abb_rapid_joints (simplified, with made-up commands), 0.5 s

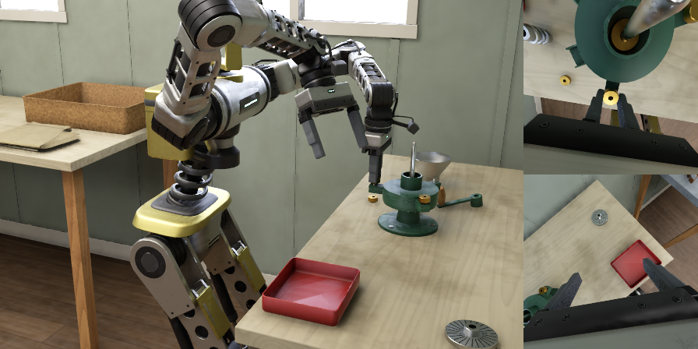R joints 149 32 -117 128 106 -82 -68, 366 -152 1092, 44 -25 -86, -50 -87 0, 110. L joints 107 54 -110 121 95 -80 -119, 372 202 919, 0 0 -100, -7 -100 0, 25. Torso joints 375. Base. Camera 638 -1287 1425, -34 88 -32, 93 36 0
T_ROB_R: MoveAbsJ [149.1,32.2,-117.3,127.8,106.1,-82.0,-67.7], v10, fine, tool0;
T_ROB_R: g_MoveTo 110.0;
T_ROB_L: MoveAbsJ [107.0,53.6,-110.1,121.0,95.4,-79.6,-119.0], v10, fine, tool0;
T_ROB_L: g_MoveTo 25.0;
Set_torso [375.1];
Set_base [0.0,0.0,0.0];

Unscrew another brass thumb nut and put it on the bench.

T_ROB_R: MoveAbsJ [149.0,32.1,-117.3,127.8,106.1,-82.0,-67.6], v10, fine, tool0;
T_ROB_L: MoveAbsJ [107.8,53.4,-111.1,121.0,95.8,-79.0,-56.6], v10, fine, tool0;
T_ROB_L: g_MoveTo 13.6;
Set_base [-0.1,0.0,0.0];
